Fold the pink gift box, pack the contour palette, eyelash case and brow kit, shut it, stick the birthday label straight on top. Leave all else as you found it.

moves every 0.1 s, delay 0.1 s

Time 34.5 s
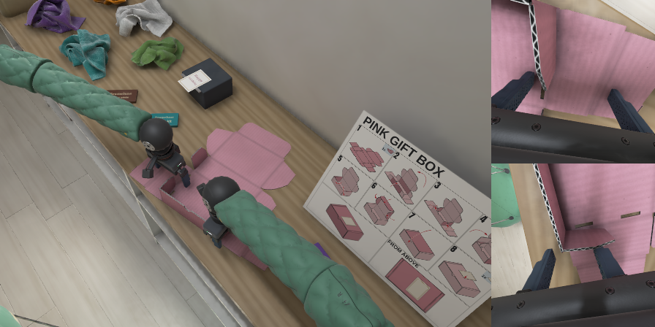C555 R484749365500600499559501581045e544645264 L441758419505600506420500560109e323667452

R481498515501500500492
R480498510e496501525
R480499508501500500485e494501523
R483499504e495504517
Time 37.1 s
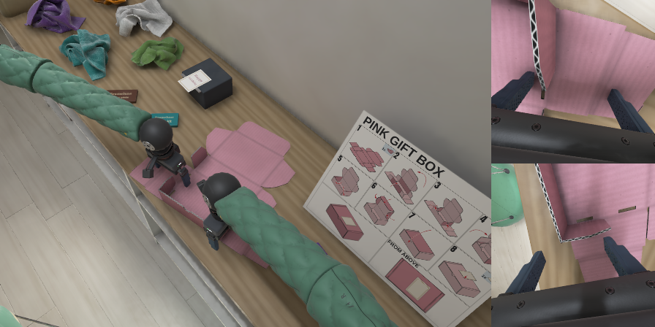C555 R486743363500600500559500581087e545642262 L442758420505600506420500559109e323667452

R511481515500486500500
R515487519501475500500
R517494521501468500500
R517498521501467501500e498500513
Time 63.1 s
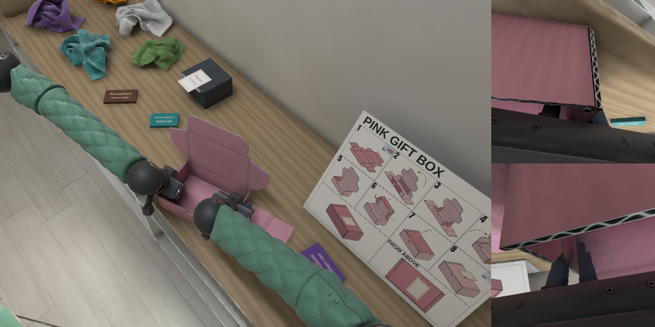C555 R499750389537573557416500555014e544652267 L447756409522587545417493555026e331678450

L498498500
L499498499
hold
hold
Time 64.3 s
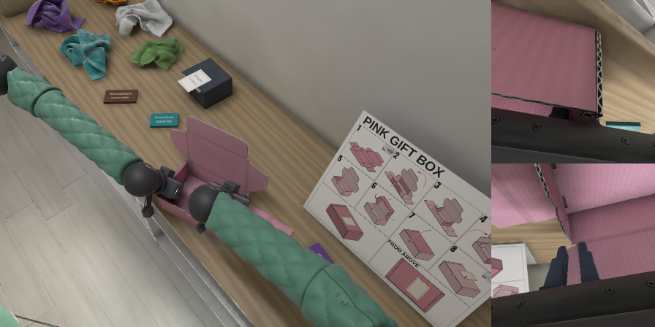C555 R495732387531579553414500550017e544639263 L447756408526586545414500551010e329680449

R488460524492500504500
R491464527492500504500
R503479534495500503500e490484532 L499507500
R517496541e491498532
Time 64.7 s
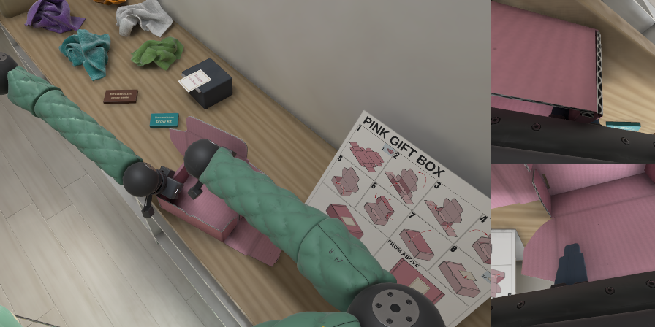C555 R491716398526586544414501550000e541625273 L447756408526586545414500551010e329680449

R523511541e493508529
R521519536
R518525530
R513524519
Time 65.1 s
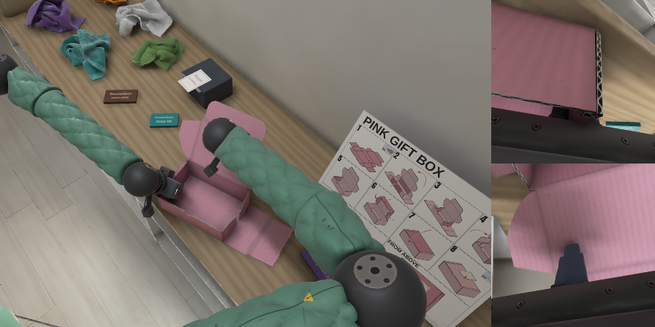C555 R500722414525587543414500550000e538626284 L447756408526586545414500551010e329680449

R501510491
R491494462499500500500
R486485446496500503500e509489467
R487486442491500506540
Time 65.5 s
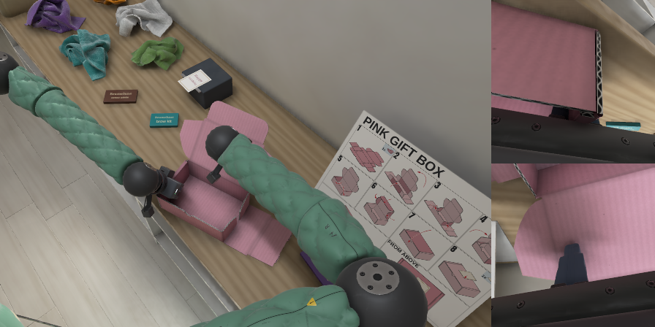C555 R500724408525587542414500550000e539629282 L447756408526586545414500551010e329680449

R496491443488500508540
R508497444487500509540
R522503447487500509540
R531509452487500509540e506504462
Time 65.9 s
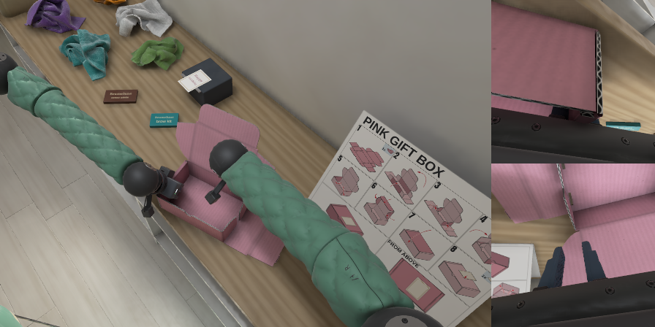C555 R500722385515595528414498550038e543624265 L447756408526586545414500551010e329680449

R533519458487500509540e504509473
R529529465488499509540e503515484
R519542475488499509524e502521502
R509549487489500507500e501524519
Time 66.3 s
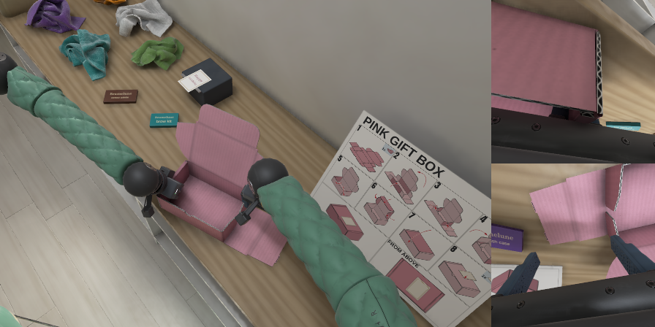C555 R513732369502599511413496550110e545627251 L447756408526586545414499551010e329680449

R503556494492500504500e500529526
R501553498e500526521
R500540498
R499526498
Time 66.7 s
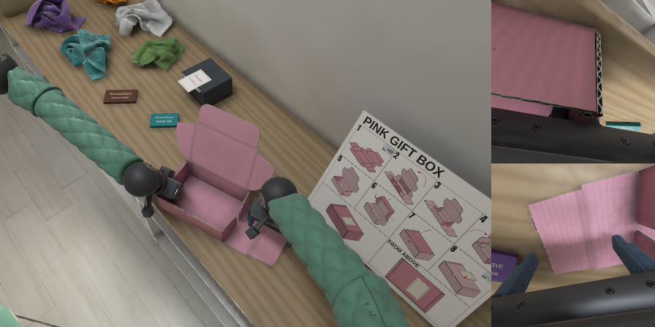C555 R515754366496600502414496550110e545637256 L447756408526586545414499551010e329679449

R498512499
R498502501
R493502503
R489501506
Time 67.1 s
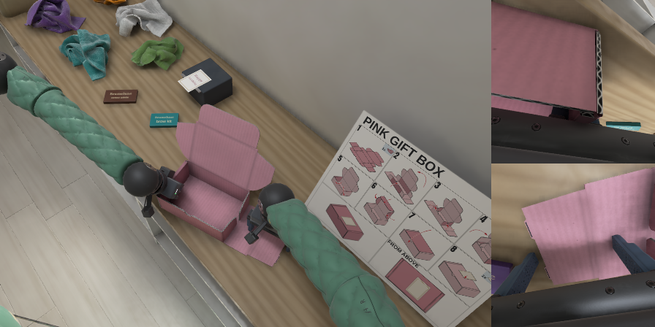C555 R515759366498600502414497551110e545640259 L447756408526586545414499551010e329679449

R489500506
hold
R495497502502500502500
R495493502502500504500
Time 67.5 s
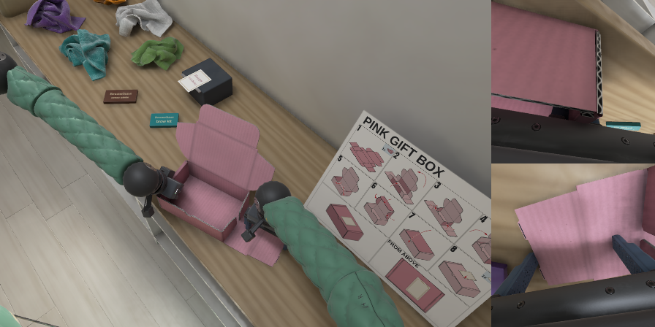C555 R513759367498600502414497551110e545640261 L447756408526586545414499551010e329679449

R494485502504500507500
R493477503506500509500
R489472504506500508500e501496488
R485472507
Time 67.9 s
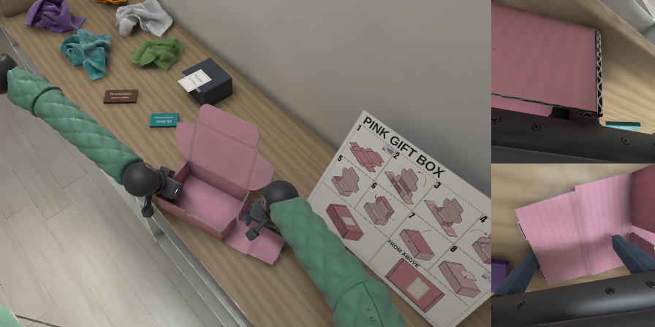C555 R513753367489599507415487550110e545640255 L446756408526586545414499551010e329679449

R479473511502499504500
R474477514502499505500
R468484517503500505500
R464491520504500506500
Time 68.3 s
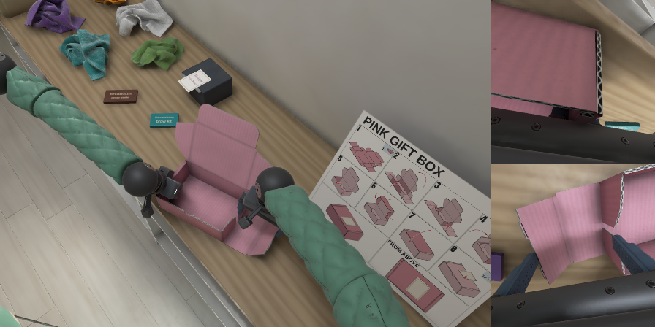C555 R506742371487599508415484550110e545636255 L446756408526586545414499551010e328679449

R464500520506500510500e499512515
R467506518508499513500
R475506513507500512500
R480511509506500510500
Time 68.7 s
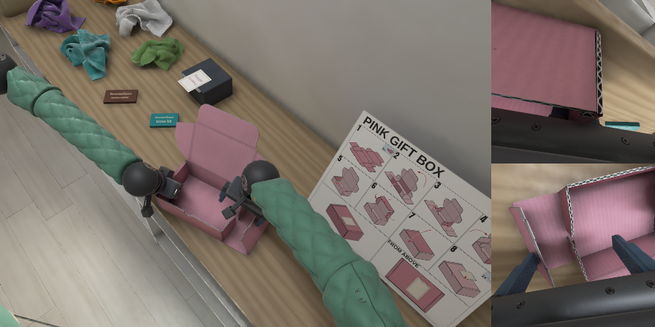C555 R493742379475596515417471548110e545638261 L446756408526586545414499551010e329679449

R486514506504500507500
R490515504
R494513503
R496510502
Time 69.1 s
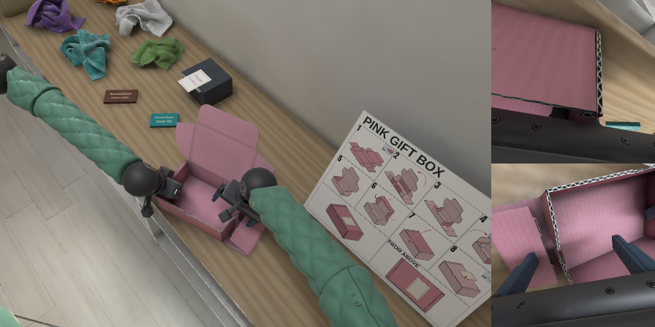C555 R488748382468593519420463547110e545645262 L446756408526586545414499551010e329679449

hold
hold
hold
R503488497
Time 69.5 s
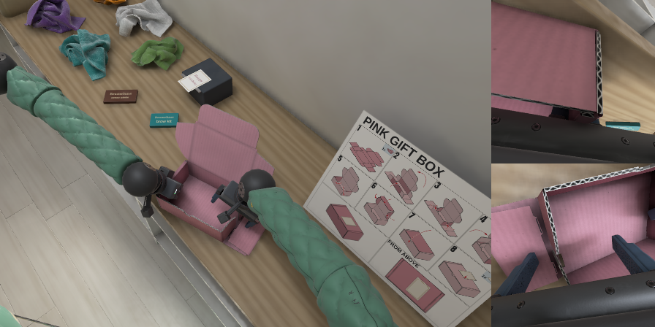C555 R488750382468593519420463547109e544647263 L446756408526586545414499551010e329679449

R508477493500501499500e502488491
R515476489498502495500
R519485487495501491500
R522500485493500489500
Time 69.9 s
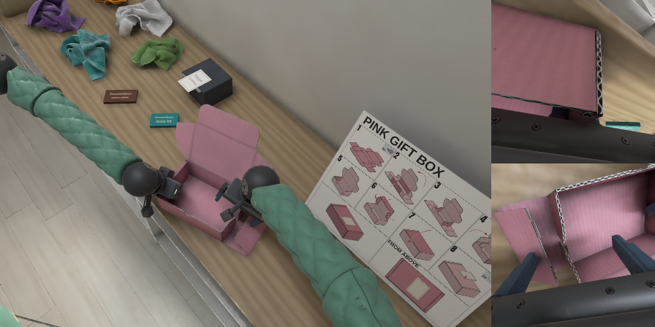C555 R492743379473595518419467549110e545642260 L446756408526586545414499551010e329680449

R522513486494500490500
R516525492
R508531499e498516515
R502525501e498513515
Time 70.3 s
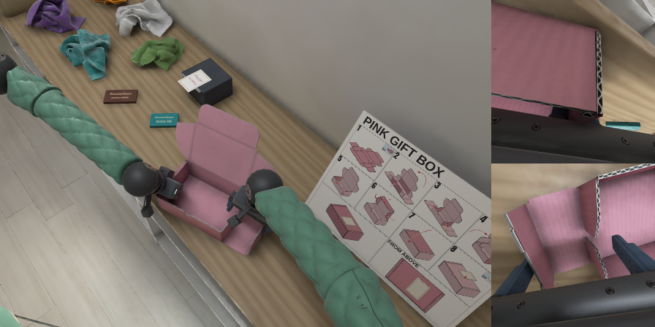C555 R500750375483598511416479551110e545640260 L446756408526586545414499551010e329680449

R500513501500500500500
R498506500
R498504500
R494503503
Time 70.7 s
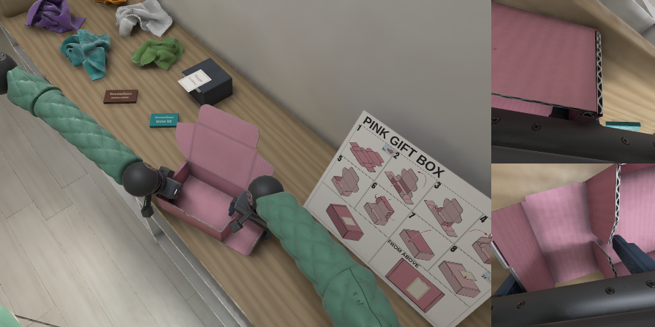C555 R501756375483598511416480551110e545643262 L446756408526586545414499551010e329679449

R490502505
R489493505502500503500
R492483504503500505500
R492475504504500506500
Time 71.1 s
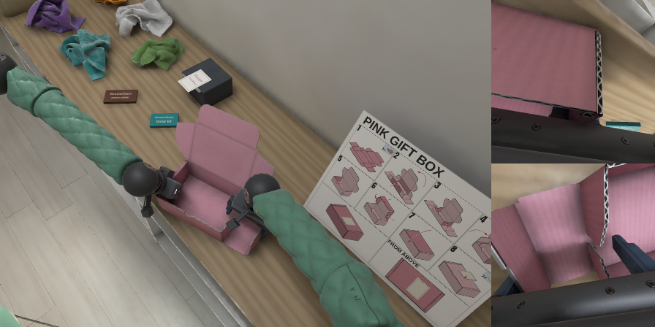C555 R499755376482598511417479551110e544643264 L446756408526586545414500551010e329679449

R490472505504500506500e501496495 Le504506498
R486473506504499505500
R485474507503500505500
R492483503503500506500
